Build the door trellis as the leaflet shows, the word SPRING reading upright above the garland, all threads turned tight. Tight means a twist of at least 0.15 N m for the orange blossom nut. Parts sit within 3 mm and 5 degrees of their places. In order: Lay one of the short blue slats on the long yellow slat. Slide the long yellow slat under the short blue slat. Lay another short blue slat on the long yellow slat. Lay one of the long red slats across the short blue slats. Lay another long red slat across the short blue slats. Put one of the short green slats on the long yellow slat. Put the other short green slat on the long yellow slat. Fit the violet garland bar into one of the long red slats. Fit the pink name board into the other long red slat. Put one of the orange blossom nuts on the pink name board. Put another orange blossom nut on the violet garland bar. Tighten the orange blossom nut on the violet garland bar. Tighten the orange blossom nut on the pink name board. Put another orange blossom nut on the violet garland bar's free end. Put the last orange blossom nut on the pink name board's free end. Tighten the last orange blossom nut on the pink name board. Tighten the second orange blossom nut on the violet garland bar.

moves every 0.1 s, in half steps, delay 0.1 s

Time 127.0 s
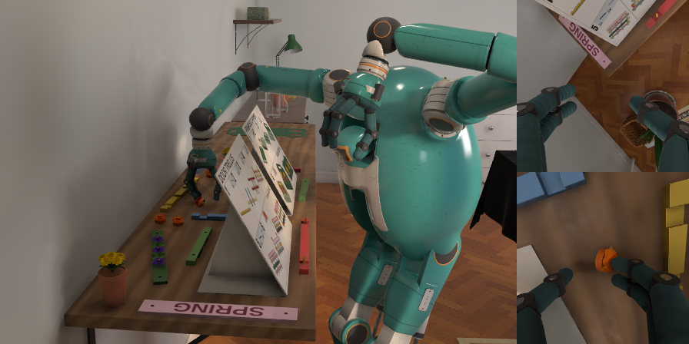C514 R458625676500600500406500534046t500455646i512518646m488518647e492542737 L542554530467591474576542550064t500541646i512460647m488460647e629515519

R501468498
R498478499
R499492502
hold
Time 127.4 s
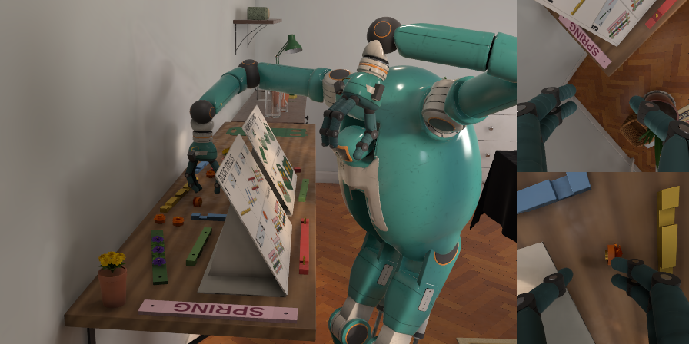C514 R458620676500600500406500534046t500455646i512518646m488518647e492540738 L542554530467591474576542550064t500541646i512460647m488460647e629515519

hold
hold
R497502501
R487510505
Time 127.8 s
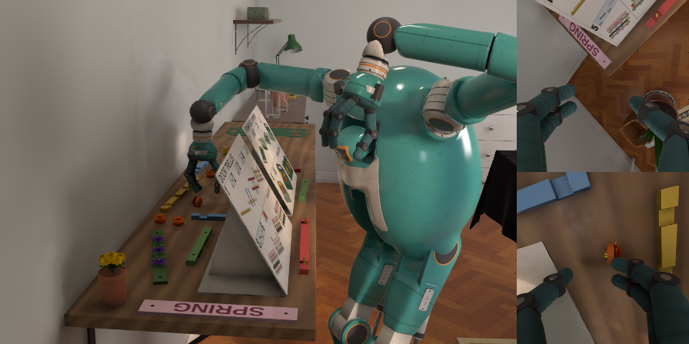C514 R458620676500600500406500534046t500455646i512518646m488518647e492540738 L542554530467591474576542550064t500541646i512460647m488460647e629515519

R475520511
R477528512
R486530507501500503500
R497528501
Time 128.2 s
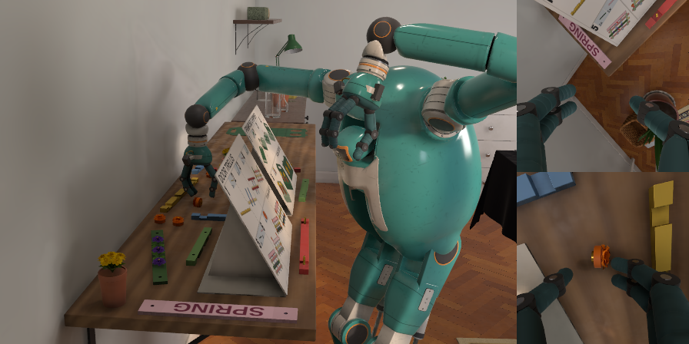C514 R454624678500600500406500534046t500455646i512518646m488518647e492542737 L542554530467591474576542550064t500541646i512460647m488460647e629515519

R508520497500500500500
R516510494
R519500493e500492500
R518496495
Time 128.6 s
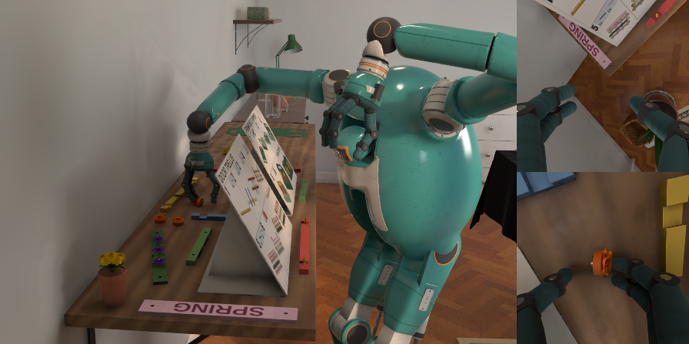C514 R456628677500600500406500534046t500455646i512518646m488518647e491544737 L542554530467591474576542550064t500541646i512460647m488460647e629515519

R513494495
R512494497
R513494495
R511488496
